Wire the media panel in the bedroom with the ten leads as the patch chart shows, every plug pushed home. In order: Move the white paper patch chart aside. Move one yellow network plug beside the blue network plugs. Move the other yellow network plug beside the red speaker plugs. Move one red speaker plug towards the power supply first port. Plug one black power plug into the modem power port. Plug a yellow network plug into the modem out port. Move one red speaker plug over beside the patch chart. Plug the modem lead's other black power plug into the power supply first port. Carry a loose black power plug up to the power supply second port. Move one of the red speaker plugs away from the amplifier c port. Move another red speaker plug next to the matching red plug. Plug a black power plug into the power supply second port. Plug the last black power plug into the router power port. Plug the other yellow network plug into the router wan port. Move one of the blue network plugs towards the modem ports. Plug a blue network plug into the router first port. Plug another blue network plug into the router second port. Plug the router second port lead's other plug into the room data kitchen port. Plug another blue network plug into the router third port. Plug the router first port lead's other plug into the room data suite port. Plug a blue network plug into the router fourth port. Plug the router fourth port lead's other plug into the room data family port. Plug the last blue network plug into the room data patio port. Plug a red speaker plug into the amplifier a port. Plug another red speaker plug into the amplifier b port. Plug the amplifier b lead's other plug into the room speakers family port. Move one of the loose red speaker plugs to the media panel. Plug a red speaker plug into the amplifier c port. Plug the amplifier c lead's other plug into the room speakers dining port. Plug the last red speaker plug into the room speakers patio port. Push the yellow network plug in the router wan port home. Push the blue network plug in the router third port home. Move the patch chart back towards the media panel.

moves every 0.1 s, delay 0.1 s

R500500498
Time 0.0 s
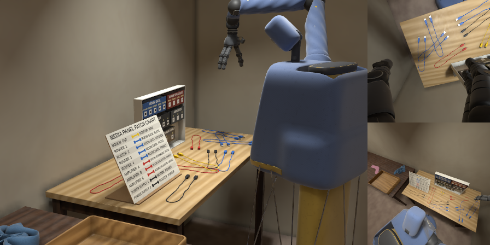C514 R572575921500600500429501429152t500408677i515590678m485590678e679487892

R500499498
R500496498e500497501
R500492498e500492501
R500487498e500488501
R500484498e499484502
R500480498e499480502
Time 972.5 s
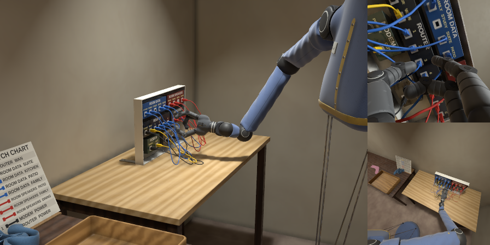C514 R494641845405488529522409534010t500462671i515515678m485475619e638565837

hold
hold
hold
hold
R498501500
R496502501499500499500
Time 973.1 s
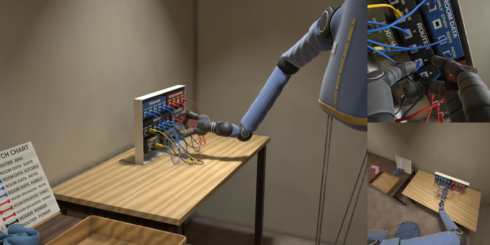C514 R494641845405488529522409534010t500462671i515515678m485475619e638565838

R493504502
R491505503499501498500
R489506503499501497500
R489505503
R490505503499500498500
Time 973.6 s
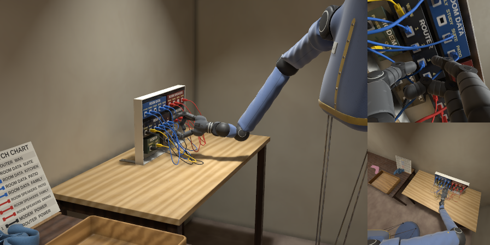C514 R489643847405491530520409535010t500462671i515515678m485475619e636567837

R491506504
R491503506
R491503507500500499500
R491501509
R492500509
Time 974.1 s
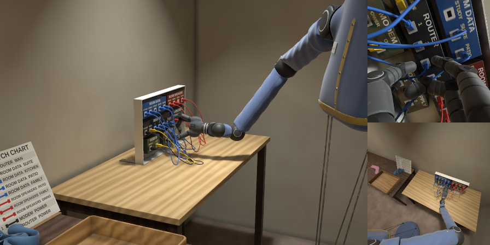C514 R484646850405494530518408536010t500462671i515515678m485475619e634569835

R494500508
R496499507
R497499504
R498499502
hold
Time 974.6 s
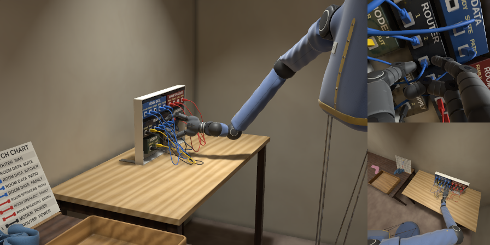C514 R480646854405494531518408536010t500462671i515515678m485475619e633570835

R500500500
hold
hold
Rt500496501i500489496
Rt500513499i500477489
Ri500479489
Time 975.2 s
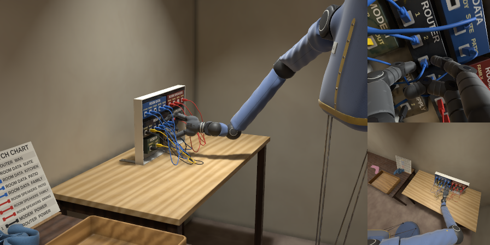C514 R480646854405494531517408536009t500461671i515510676m485475619e633570835

R501499499i500485490
Rt500505499i500484488
Rt500509495i500479485
Ri500480486
hold
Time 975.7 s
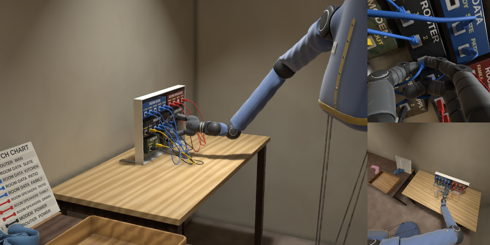C514 R480646855405494531518408536000t500472670i515498670m485475619e633570835

Rt500511495
Rt500513494
Rt500515494
hold
hold
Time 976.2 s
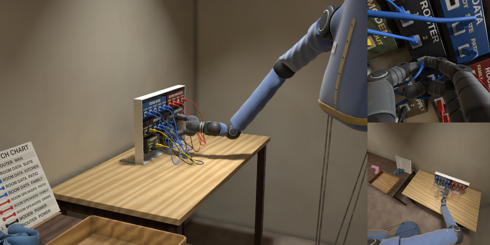C514 R480645855405494531518409536000t500473669i515498670m485475619e633570835

R501499499499500498500
R499498500498501496500
hold
Rt500506499
Rt500510496
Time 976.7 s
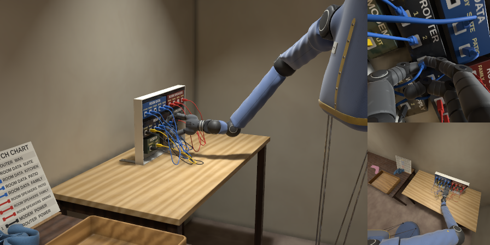C514 R479645855405498532515409538000t500473669i515498670m485475619e633567836

Rt500513494
Rt500520492
Rt500526490
Rt500530488
Rt500530488
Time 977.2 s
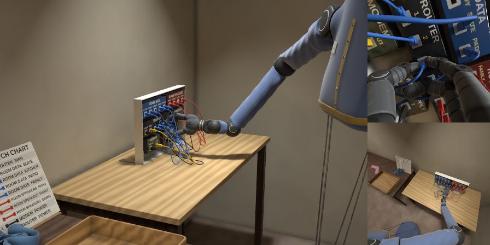C514 R479646855405498532515409538000t500475669i515500670m485475619e633567836

Rt500530487
Rt500530487
hold
hold
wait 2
R498496501502502503500
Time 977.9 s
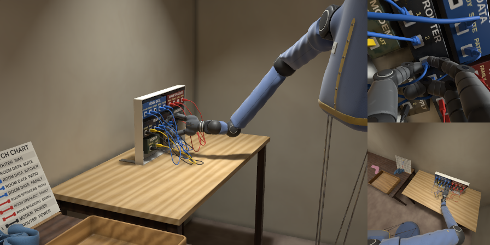C514 R480646854405498531514409538000t500480671i515504672m485475619e633567836

R498497501503503506500
R497497502
R496496503
R495495504
R494495505
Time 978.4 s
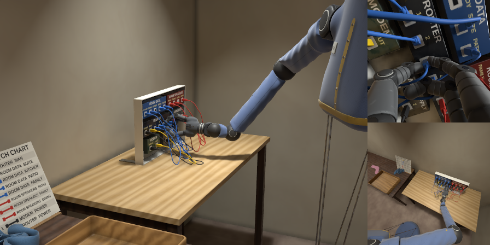C514 R479647854406494533519409536000t500481671i515505672m485475619e632572834

R493495505
R493495505
hold
hold
hold
R496494504
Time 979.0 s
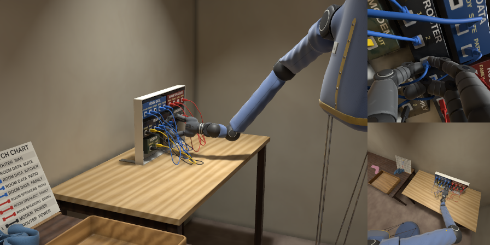C514 R479647854406494533519409536000t500481670i515505672m485475619e632572834

R498494503e495499500
R499494502
R500494501
hold
hold
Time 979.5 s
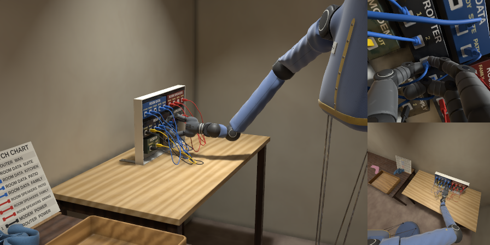C514 R479647854406494533519409536000t500481671i515505672m485475619e632571834

hold
R500495501
R501495501
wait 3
R502495501
hold
R502495500
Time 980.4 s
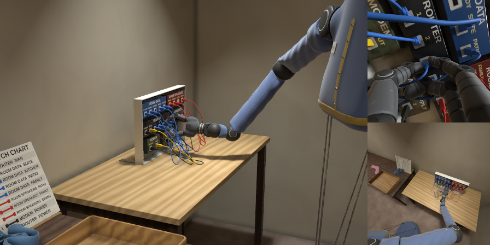C514 R480647854406494534519409536000t500481671i515506673m485475619e632571834

hold
hold
R502496500502500504500
R502498500503500506500
hold
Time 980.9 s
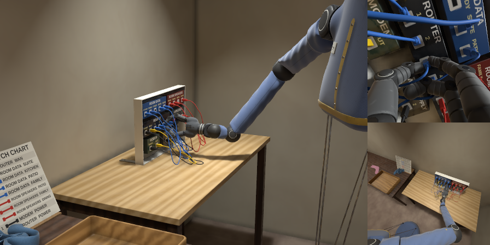C514 R480647854406490533522409534000t500482671i515506673m485475619e631574832

hold
hold
R503497499501501503500
hold
R503497499501500503500
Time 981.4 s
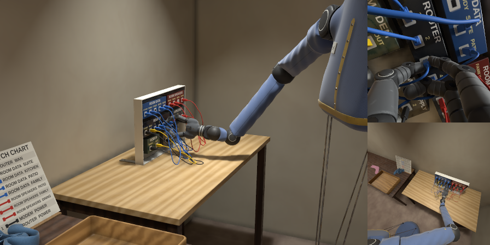C514 R480647854407487534525409533000t500482671i515507673m485475619e631576832

R503497499501500502500
hold
hold
R503498499502500503500
R503498499502500505500
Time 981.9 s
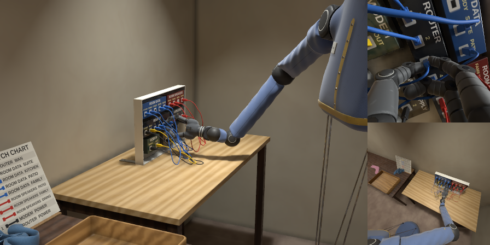C514 R480647854407485533526409532000t500482671i515507674m485475619e630578830

R503498498501502504500
R503497498500504502500
R503496499500499499500
R504496501499494498500
R504496501500496500500
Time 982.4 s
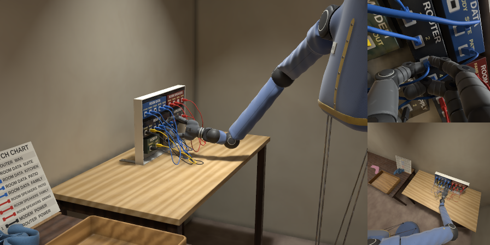C514 R480647854407485532526409532000t500482671i515507674m485475619e631578830

R503497499501501502500
hold
R502497498501501502500
hold
hold
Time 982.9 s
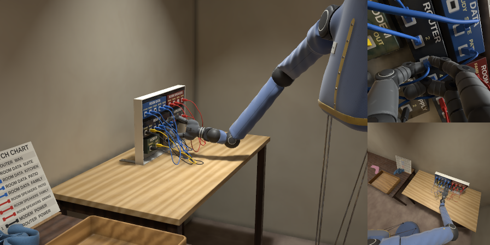C514 R480647853407483533527409531000t500482671i515507674m485475619e630580829

R502497500
R501497501
R500497501
R499497501
R498496502
R498496502
R497496503
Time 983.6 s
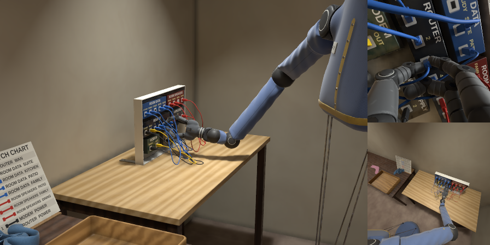C514 R480647853407483533527409532000t500482671i515507674m485475619e630580829

R496496503
R496496503
R495496504
hold
hold
hold
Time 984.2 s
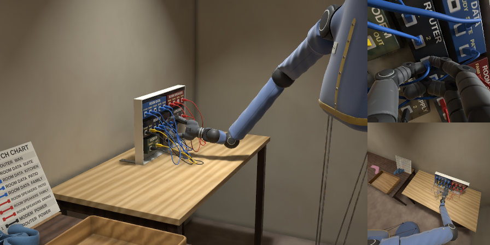C514 R479648854407483533527409532000t500483671i515507673m485475619e630581829

R498496503
R499496502
R500496502
R500496501
R500496501
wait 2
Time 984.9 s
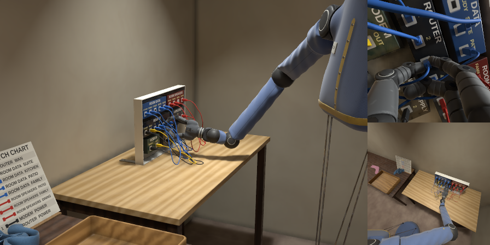C514 R479648854407483533527409532000t500483671i515507673m485475619e630580829

Rt500476501i500513504
Rt500477502i500521507
R500497501t500481500i500526508
Rt500482498i500511505
Rt500486496i500495499
Rt500495498i500484496
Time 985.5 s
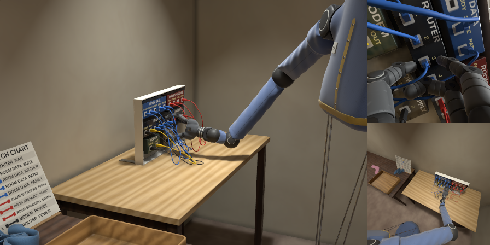C514 R479647854407483533528409531018t500461671i515527680m485475619e630580829

Rt500504501i500482495
Rt500507503i500487497
Rt500506502i500493498
Rt500504501
hold
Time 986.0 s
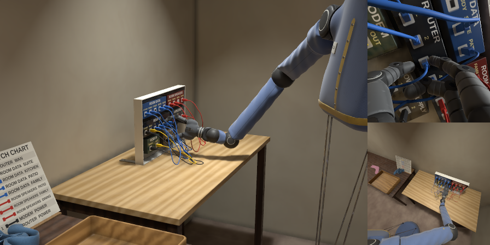C514 R479647854407482533528409531009t500460671i515508676m485475619e630581829

hold
hold
R507498495
R513497490
R521495486499499499500e508486509
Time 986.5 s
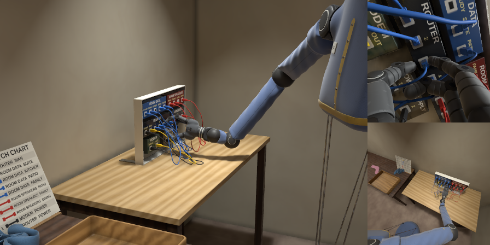C514 R481646853407483533528409531007t500462671i515507675m485475619e630580829

R525493483499498498500
R527491483499497497500
R528491483499497496500
R528490485
R528489486500498499500
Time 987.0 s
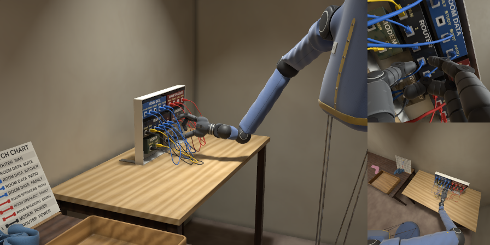C514 R494643845405489531522409534006t500462671i515507675m485475619e637569836

R528489486
R528488487
R528489486
R527488487
R523490489
